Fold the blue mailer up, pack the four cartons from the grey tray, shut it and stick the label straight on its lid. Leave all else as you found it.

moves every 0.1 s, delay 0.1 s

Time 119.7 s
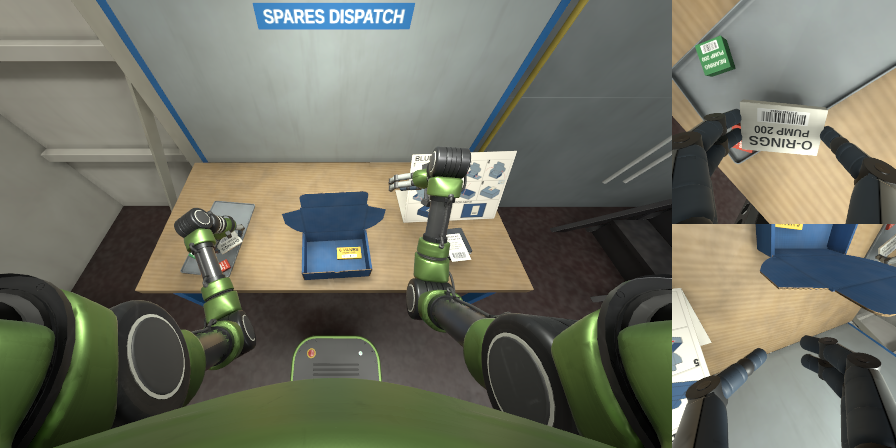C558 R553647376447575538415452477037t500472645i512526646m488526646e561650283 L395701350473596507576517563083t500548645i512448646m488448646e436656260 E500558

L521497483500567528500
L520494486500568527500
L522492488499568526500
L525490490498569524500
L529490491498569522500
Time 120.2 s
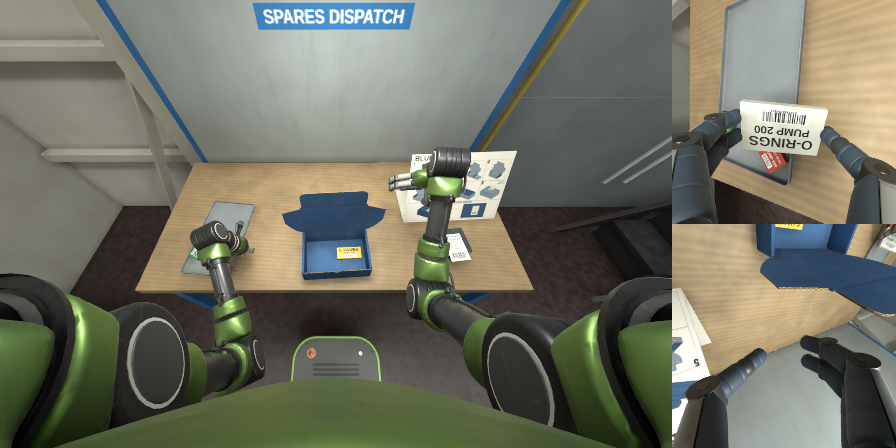C558 R553647376447575538415452477037t500472645i512526646m488526646e561650283 L403699345459581541584551483083t500548645i512448646m488448646e444659247 E500558

L532490492497570521500
L536490491497570519500
L540490490497570518500
L543491488496571516500
L546492487496571515500
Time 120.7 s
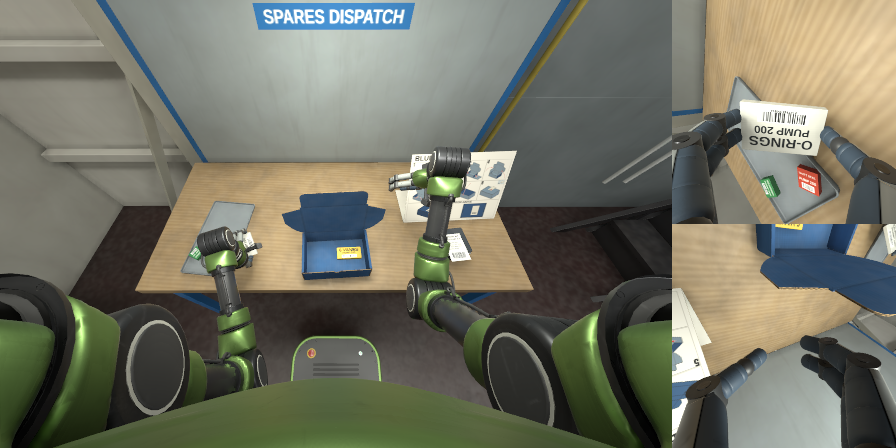C558 R553648376447575538415452477037t500472645i512526646m488526646e561650283 L417695342490576565520565427083t500548645i512448646m488448646e447659240 E500558

L547492486496572515500
L548492484496572514500
L547492483496572515500
L546491483497571515500
L544491484498571516500
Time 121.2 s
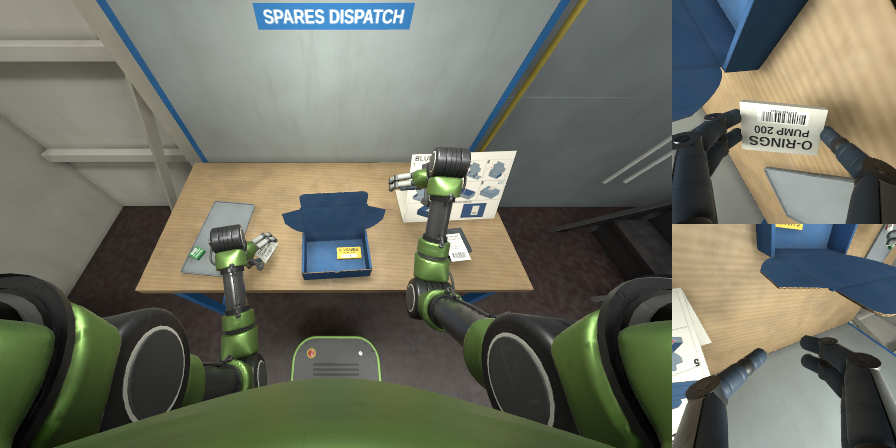C558 R553648376447575538415452477037t500472645i512526646m488526646e561650283 L437692337533581548438557446083t500548645i512448646m488448646e447659238 E500558

L543491485499571516500
L541490487500571517500
L541489490501571518500
L541489493503570519500
L542488496505570519500
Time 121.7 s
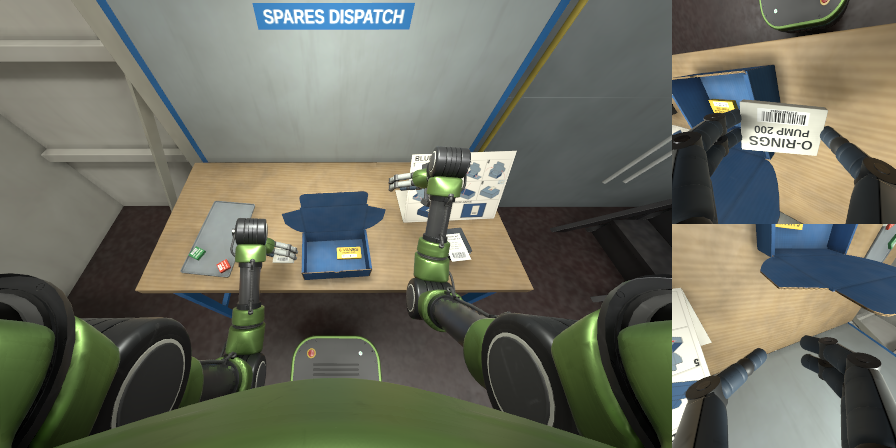C558 R553648376447575538415452477037t500472645i512526646m488526646e561650283 L454689331540591508411537525083t500548645i512448646m488448646e446659240 E500558

L545486500508569520500
L549483504511569520500
L553481507514568521500
L553481508514565519500
L540486506511547514500
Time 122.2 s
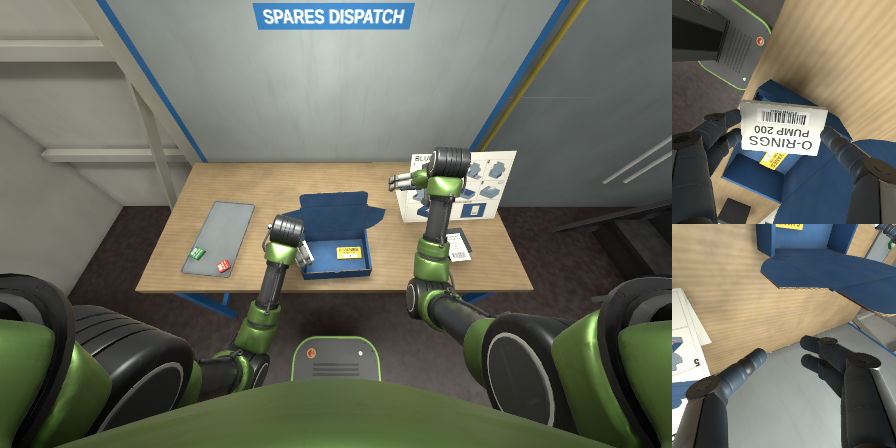C558 R553648376447575538415452477037t500472645i512526646m488526646e561650283 L472683332511599494464509593083t500548645i512448646m488448646e446659243 E500558

L523492504507527507500
L509497501
hold
hold
hold
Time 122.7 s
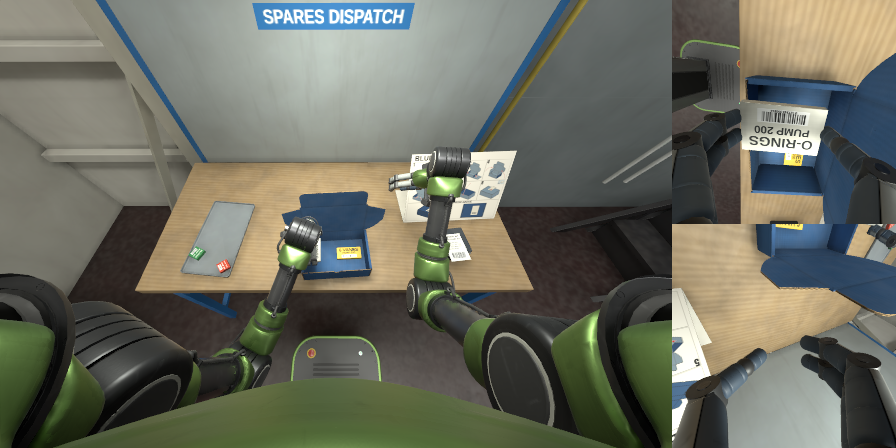C558 R553648376447575538415452477037t500472645i512526646m488526646e561650283 L480680334500600500495500600083t500548645i512448646m488448646e447659244 E500558

L507517509500498500500
L513536518500497500500
L510553521
L501560517
L492563509
